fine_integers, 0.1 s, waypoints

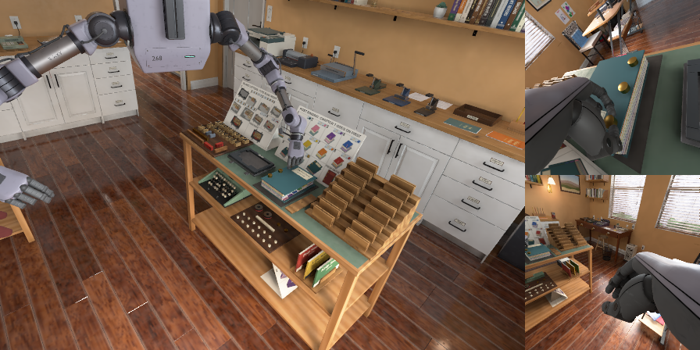R 419 -479 307, -19 49 -85, 81 57 15, 14, tips 15 32 125, 22 62 125, 5 61 126, -11 40 66, -27 37 60. L 253 488 52, 0 1 -100, -83 56 1, 6, tips 15 -30 108, 22 -59 109, 5 -45 63, -12 -43 56, -28 -40 51. Base. Camera 1257 -332 867, -69 45 -56, 50 86 8
41933,-47915,30711,-11928,-24070,-5186,1405,1494,3233,12460,2176,6180,12541,500,6095,12559,-1134,4034,6554,-2700,3743,5989,25293,48772,5191,-14761,27697,218,639,1534,-3047,10815,2195,-5869,10878,500,-4502,6273,-1182,-4335,5551,-2772,-4003,5075,0,0,0

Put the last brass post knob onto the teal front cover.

41951,-47889,30698,-11832,-24094,-5336,1471,1491,3213,12465,2170,6223,12565,500,6100,12557,-1161,4084,6464,-2701,3742,5997,25365,48709,5290,-5769,30880,93,0,1771,-4472,10237,2094,-4471,10015,500,-4501,6394,-1171,-4290,5587,-2722,-3891,5180,24,-59,4
